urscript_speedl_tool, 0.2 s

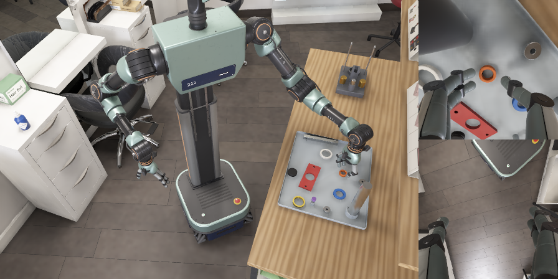R -354 1312 863, 0 100 0, 95 0 -30, 126, tips 0 -75 146, 12 74 147, -12 74 147. L 531 1243 838, 0 100 0, 29 0 -96, 40, tips 0 29 146, 12 -28 147, -12 -28 146. Base. Camera 2129, -5 77 64, 100 6 0

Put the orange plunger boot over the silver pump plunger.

speedl(in_tool([0.000, 0.000, 0.000, 0.00, 0.00, 0.00]), a=5) # right
rq_move(0) # right
set_thumb([0.000, 0.000, 0.000]) # right
set_index([0.000, 0.000, 0.000]) # right
set_middle([0.000, 0.000, 0.000]) # right
speedl(in_tool([-0.005, 0.002, 0.075, 0.00, 0.00, 0.00]), a=5) # left
rq_move(174) # left
set_thumb([0.000, 0.000, 0.000]) # left
set_index([0.000, 0.000, 0.000]) # left
set_middle([0.000, 0.000, 0.000]) # left
set_base([0.000, 0.000, 0.00])
